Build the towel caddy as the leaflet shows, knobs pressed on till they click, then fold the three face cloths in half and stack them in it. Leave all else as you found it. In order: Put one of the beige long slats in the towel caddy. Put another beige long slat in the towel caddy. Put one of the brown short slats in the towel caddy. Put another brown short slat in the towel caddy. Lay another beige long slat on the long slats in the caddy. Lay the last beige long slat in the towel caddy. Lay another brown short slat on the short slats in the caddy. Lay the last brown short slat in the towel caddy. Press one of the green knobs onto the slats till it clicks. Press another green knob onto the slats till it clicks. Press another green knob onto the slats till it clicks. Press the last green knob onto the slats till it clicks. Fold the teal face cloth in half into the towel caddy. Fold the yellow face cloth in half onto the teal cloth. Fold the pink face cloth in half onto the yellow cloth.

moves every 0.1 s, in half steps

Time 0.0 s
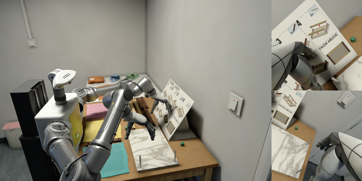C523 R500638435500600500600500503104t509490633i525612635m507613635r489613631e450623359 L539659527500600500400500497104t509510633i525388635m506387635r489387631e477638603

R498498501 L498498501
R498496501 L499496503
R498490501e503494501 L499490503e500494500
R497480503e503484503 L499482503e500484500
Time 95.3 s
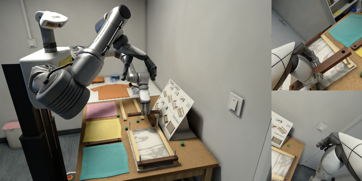C523 R500563435500600500600500503104t509490633i525612635m507613635r489613631e449547359 L509655520499600499486501599020t516467634i524431635m507431635r489431631e468570617

L497524480t499486496m500504499
L497528484t499486496
L496528495t499486496
L496522499t499487497
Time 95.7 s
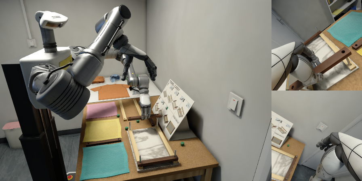C523 R500563435500600500600500503104t509490633i525612635m507613635r489613631e449547359 L509660517499600499486501599020t516466634i524431635m507431635r489431631e470574614

L496512501t499487497
Lt499488497
Lt498489497i500505499m499503499
L498498501t498491497i500504499m499502499
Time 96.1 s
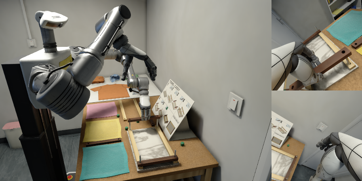C523 R500563435500600500600500503104t509490633i525612635m507613635r489613631e449547359 L508662517499600499486501599020t516467634i525431635m507431635r489431631e470576614

Lt498493498r501501500
Lt498494498i500503499m500501499
Lt498492498i500504499m500502499
L496498501t499490497i500505498r500502499
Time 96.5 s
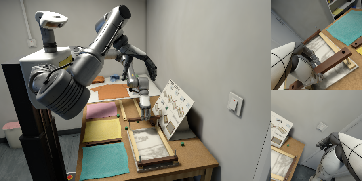C523 R500563435500600500600500503104t509490633i525612635m507613635r489613631e449547359 L509662517499600499486501599021t516467634i525431635m506430635r489431632e470576614

Lt499486496i499507498m500503499r500503499
Lt499485496m500504499
Lt499483495i499508498
Lt499483495
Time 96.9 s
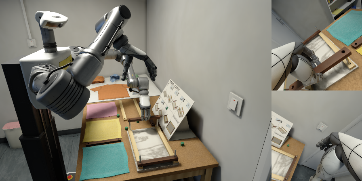C523 R500563435500600500600500503104t509490633i525612635m507613635r489613631e449547359 L508662517499600499486501599020t516466634i525431635m506431635r489431631e470576614

Lt499485496
L496500501500498500500t499486496
L496502501t499487496i499507498
L496504501499498498500t499488497i499506498m500503499
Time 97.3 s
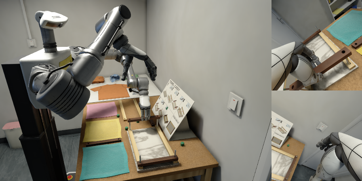C523 R500563435500600500600500503104t509490633i525612635m507613635r489613631e449547359 L508662517499600499485501599020t516466634i525431635m506431635r489431631e469576614

L496504501501498497500t498489497
Lt498490497r500502499
Lt498490497i500505499
Lt498490497
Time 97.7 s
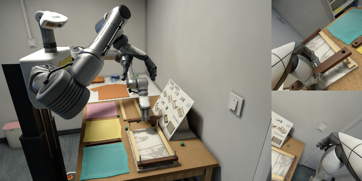C523 R500563435500600500600500503104t509490633i525612635m507613635r489613631e449547359 L508663518500600500484500599020t516467634i525431635m506431635r489432631e469577614

Lt499488497
Lt499488497i499506498r500501500
Lt499488497
L497498499t498489497
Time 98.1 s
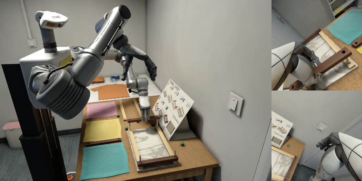C523 R500563435500600500600500503104t509490633i525612635m507613635r489613631e449547359 L508663517500600500484500599020t516467634i525431635m506431635r489431631e469577614

L497498499501500502500t498489497i499505499r500502499
L497500499t498489497
L497502499t498489497
L496504499t498489497
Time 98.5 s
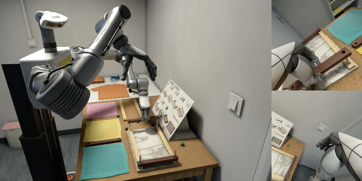C523 R500563435500600500600500503104t509490633i525612635m507613635r489613631e449547359 L508664517499600500484500599020t516467634i525431635m506431635r489431631e469577613

L496504501t498490497m500502499r500501500
L498504501t498490497
L498504501t498491497
Lt498490497
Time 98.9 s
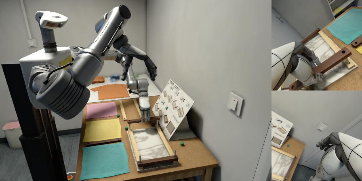C523 R500563435500600500600500503104t509490633i525612635m507613635r489613631e449547359 L508665517499600500484500599020t516467634i525431635m506430635r489431631e469578613

L498500501t498488497i500507498m500503499
Lt499485496i499508498m500504499r500502499
Lt499484495i499509497
Lt499485496
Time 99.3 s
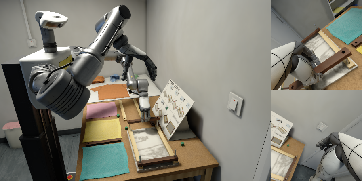C523 R500563435500600500600500503104t509490633i525612635m507613635r489613631e449547359 L508665517499600500484500599020t516466634i525431635m506431635r489431631e469578613

L496500501t498487497i499507498
L496504501t498487497
L498508501t498488496m500503499
L498510501t498490497i500505499r499501500
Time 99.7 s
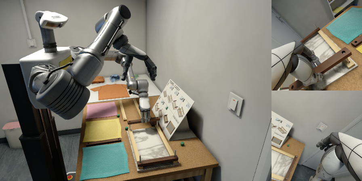C523 R500563435500600500600500503104t509490633i525612635m507613635r489613631e449547359 L508666517499600500484500599020t516467634i525431635m506431635r489431631e469579613

L496514501t498492498i500504499m500502500
L496518501t498492498
L496520501t498492498m500502499
L498518501t498492498
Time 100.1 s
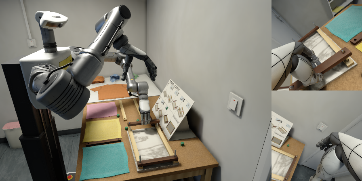C523 R500563435500600500600500503104t509490633i525612635m507613635r489613631e449547359 L508670517499600500484500599021t516467635i525431635m506431635r488431631e469582612

L498518501t498493498i500503499
L498520501t498493498e504510492
L496520501t498492498i500504499e504510492
L496520501t499490497i499505498e504510492
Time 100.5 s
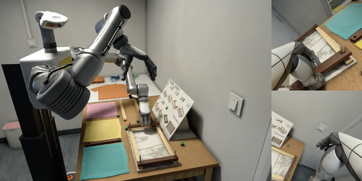C523 R500563435500600500600500503104t509490633i525612635m507613635r489613631e449547359 L508674517499600500485500599021t516467634i525431635m506431635r488431631e470584612

L497518503t499488497i499506498m500503499
L499516503t499488496
L498514501t499486496i499508498m500504499r501502499
L498510501t499485496
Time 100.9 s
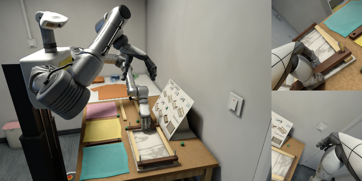C523 R500563435500600500600500503104t509490633i525612635m507613635r489613631e449548359 L508679517499600500484500599020t516467634i525431635m506431635r489431631e470586611

L498508501t499483495i499509497m500505498
Lt499484495
Lt499485496i499508498m500504499r500501500
Lt499486496
Lt499486496
Lt499490497i499506498m500503499
Lt500496499i500502499m500501499r500501500
Lt500501500i500499500m500499500r500499500
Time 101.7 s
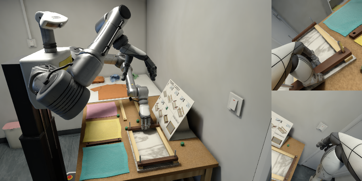C523 R500563435500600500600500503104t509490633i525612635m507613635r489613631e449548359 L508679517499600500484500599022t515468634i525430635m506430635r489430631e470587610

hold
Lt500501500i500499500m500499500r500499500
Li500499500m500499500r500498500
Lt500503500i500497500m500497500r500497500
Lt499504500i500496500m500496500r500497500
Li500497500m500498500
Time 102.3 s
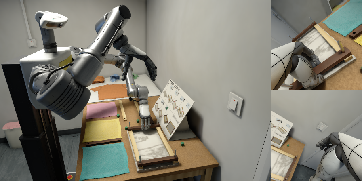C523 R500563435500600500600500503104t509490633i525612635m507613635r489613631e449548359 L508679517499600500484500599028t515471634i525427635m506427635r489427631e470587610

Li500499500m500499500r500498500
Li500501500
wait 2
L496486501t500501500i500499500m500499500r500499500
L496470501
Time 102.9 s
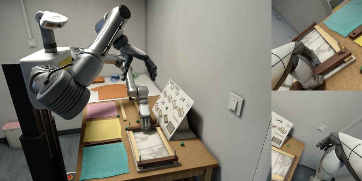C523 R500563435500600500600500503104t509490633i525612635m507613635r489613631e449548359 L508679517499600500484500599031t515473634i525426635m506426635r489425631e469587611

L498454501t500501500
L498442501
L499428503
L496420506498498501500
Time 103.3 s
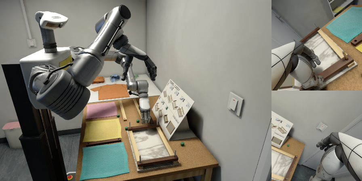C523 R500563435500600500600500503104t509490633i525612635m507613635r489613631e449548359 L508665518500600500484500599032t515473634i525425635m507425635r489424631e469580613

L495428521498492501500
L494444538500486500500
L493466547500476500500
L493484547500468500500
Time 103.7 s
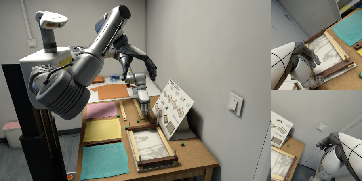C523 R500563435500600500600500503104t509490633i525612635m507613635r489613631e449548359 L508655524500600499475501597032t515473634i525425635m507425635r489424631e464573621

L491498554500464500500
L492502562500462500500
L492504567500462500500
L492504567500462500500e447514538
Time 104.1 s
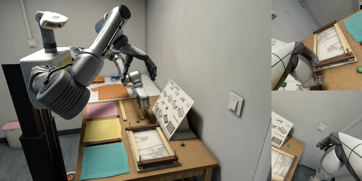C523 R500563435500600500600500503104t509490633i525612635m507613635r489613631e449548359 L506655537500600499447501585032t515473634i525425635m507425635r489424631e452578631

L492504567500462500500
L492502567500462500500
L491502565500464500500
L492502567502464499500
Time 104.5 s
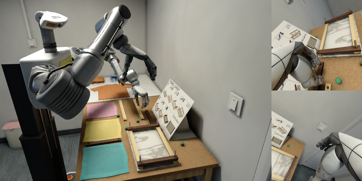C523 R500563435500600500600500503104t509490633i525612635m507613635r489613631e449548359 L505656551500600499426501568032t515473634i525425635m507425635r489424631e440580638

L492502567502462499500
L492504567500462500500
L491504565500462500500
L492502567502462499500
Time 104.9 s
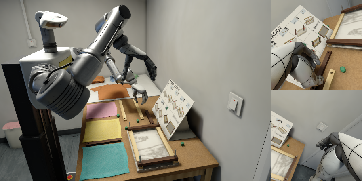C523 R500563435500600500600500503104t509490633i525612635m507613635r489613631e449548359 L504657565500600499411500545032t515473634i525425635m507425635r489424631e430581644

L491502565502464499500
L492502567502464499500
L491502565500462500500
L493502564500462500500
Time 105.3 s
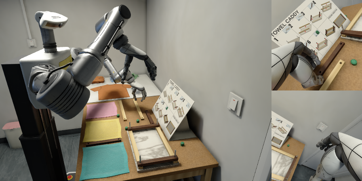C523 R500563435500600500600500503104t509490633i525612635m507613635r489613631e449548359 L503657579500600499402500519032t515473634i525425635m507425635r489424631e421580647

L493504558502462499500e479496507
L493506553502462499500
L496508542502462499500
L496512535502466499500
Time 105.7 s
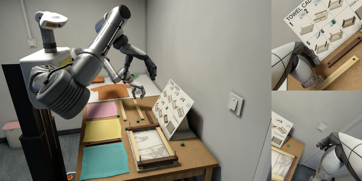C523 R500563436500600500600500503104t509490633i525612635m507613635r489613631e449548359 L502659588500600499400500496032t515473634i525425635m507425635r489424631e417580648

L493532541502476499500
L493554545500488500500
L495568534
L497570516
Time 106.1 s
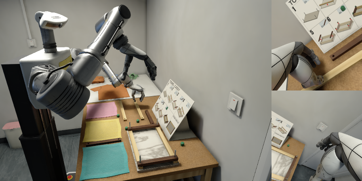C523 R500563436500600500600500503104t509490633i525612635m507613635r489613631e449548359 L501670597500600499401500484032t515473634i525425635m507425635r489424631e414585648

L499564503e505542490
L497552499
L497538497
L497530497
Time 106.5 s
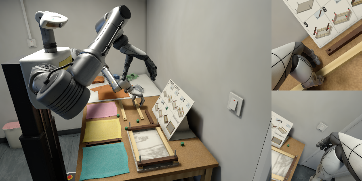C523 R500563435500600500600500503104t509490633i525612635m507613635r489613631e449548359 L501681597500600500401500485032t515473634i525425635m507425635r489424631e414593646

L497526499
L498526501
L498522501
L499516498
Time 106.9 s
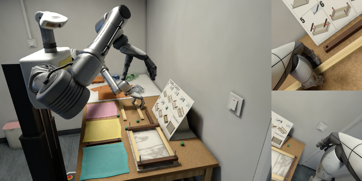C523 R500563436500600500600500503104t509490633i525612635m507613635r489613631e449548359 L501686597500600500401500485032t515473634i525425635m507425635r489424631e414597645

hold
L497502499
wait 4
L499498498
hold
hold
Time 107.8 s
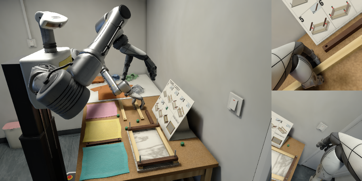C523 R500563435500600500600500503104t509490633i525612635m507613635r489613631e449548359 L501687597500600500401500484032t515473634i525425635m507425635r489424631e414599645

hold
Lt501496500i500502500m500503500r500503500
Lt501494500i500504500m500505500r500505500
hold
Lt501496500i500504500m500504500r500504500
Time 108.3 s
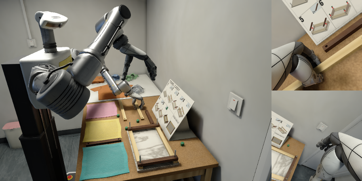C523 R500563436500600500600500503104t509490633i525612635m507613635r489613631e449548359 L501687597500600500401500484023t515468634i525429635m506429635r489429631e414599645

Lt500499500i500499500m500501500
Lt501487496i499506498m500503498r500504500
Lt503475491i498512496m500506497
Lt503471489i498515496m500508497r500504499
Lt502473489i499515495r500505498
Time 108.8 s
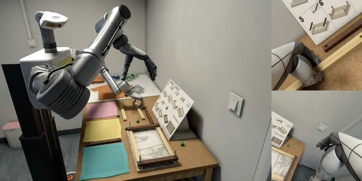C523 R500563436500600500600500503104t509490633i525612635m507613635r489613631e449548359 L501687597500600500401500484019t516465634i524430635m507430635r489431632e414599645

Lt502473489i499516495m499509497r500506498
Lt502475490i499515495r500505498
Lt502476491i498514496m500508497
Lt501478492i498512496m500507498r500504499
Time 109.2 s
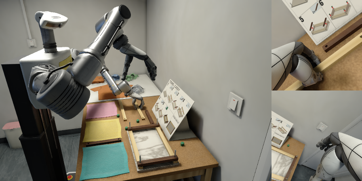C523 R500563436500600500600500503104t509490633i525612635m507613635r489613631e449548359 L501687597500600500401500484019t516465634i525430635m506431635r489432631e414599645

L499494498t501481493i499511497m500506498r500503499
L497486499t501482494i499510497
L498474501t500484495i499509497m500505498
L498464501t500484495
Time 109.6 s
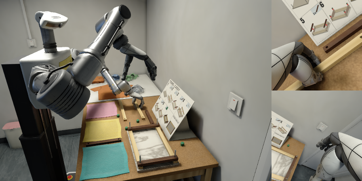C523 R500563436500600500600500503104t509490633i525612635m507613635r489613631e449548359 L501686596500600500401500485019t516466634i525430635m506431635r489432631e414597645

L500452500t500484495i499508498
L499442498t500483495r500502499
L498430501t500482494i500509497e506450511
L497422499t500482494e505438513
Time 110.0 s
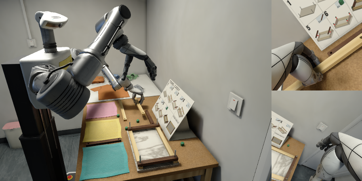C523 R500563436500600500600500503104t509490633i525612635m507613635r489613631e449548359 L501674597501600500401501484019t516466634i524430635m507431635r489432631e414589647

L499412498t500483494i499509497
L501408491t500483494
L508418474t500481493i499510497
L517440445t501479493i499511497m500506498
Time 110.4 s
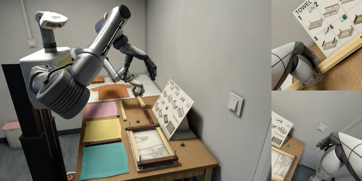C523 R500563436500600500600500503104t509490633i525612635m507613635r489613631e449548359 L502658596501600500401501484019t516466634i524430635m507431635r489431631e415577649

L524466424t501478492i499512497m500507498r500503499
L528486412t501477492
L530496409t501478492e578554462
L529498407t500479493m499506498e581552454
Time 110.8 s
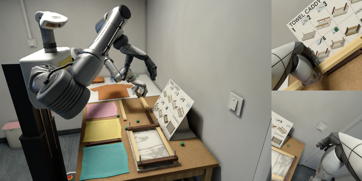C523 R500563435500600500600500503104t509490633i525612635m507613635r489613631e450548359 L507652580500600500401500484019t516466634i525430635m507431635r489431631e428586644

L529498407t500481494i499510497e581550448
L529500407500502500500t500482494i499509497m499505498
L530498409t500483495m500505498r500502500
L530498409t499484495i499508497
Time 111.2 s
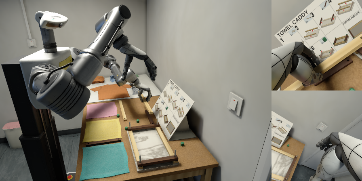C523 R500563435500600500600500503104t509490633i525612635m507613635r489613631e449548359 L514652559500600500401500485019t516466634i525430635m506431635r489431631e443596632

L530498409t499484495e573534430
L529498407t499484495i499508498r500503499e570528427
L530498409t499482494i499509498e565524426
L528500410t500481494e560524424
